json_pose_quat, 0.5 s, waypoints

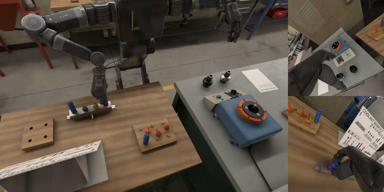R 358 -312 935, 0 0 -100, 96 -26 0, 23, tips 13 27 124, 25 64 125, 5 65 125, -10 43 56, -22 42 51. L 334 350 1224, 0 0 -100, -100 0 0, 96, tips 15 12 123, 21 -106 124, 4 -106 125, -13 -107 122, -28 -104 102. Base. Camera 917 -317 1640, -57 25 -78, 33 94 6
{"right": {"position": [0.358, -0.312, 0.935], "rotation": [0.000, 0.795, 0.607, 0.000], "gripper": 0.023, "thumb": [0.013, 0.027, 0.124], "index": [0.025, 0.064, 0.125], "middle": [0.005, 0.065, 0.125], "ring": [-0.010, 0.043, 0.056], "little": [-0.022, 0.042, 0.051]}, "left": {"position": [0.334, 0.350, 1.224], "rotation": [0.001, 0.707, -0.707, -0.001], "gripper": 0.096, "thumb": [0.015, 0.012, 0.123], "index": [0.021, -0.106, 0.124], "middle": [0.004, -0.106, 0.125], "ring": [-0.013, -0.107, 0.122], "little": [-0.028, -0.104, 0.102]}, "base": [0.000, 0.000, 0.000]}

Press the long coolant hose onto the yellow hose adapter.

{"right": {"position": [0.375, -0.302, 0.986], "rotation": [0.000, 0.783, 0.622, 0.001], "gripper": 0.037, "thumb": [0.014, 0.021, 0.124], "index": [0.024, 0.072, 0.125], "middle": [0.006, 0.073, 0.125], "ring": [-0.010, 0.041, 0.062], "little": [-0.021, 0.040, 0.058]}, "left": {"position": [0.333, 0.350, 1.224]}}
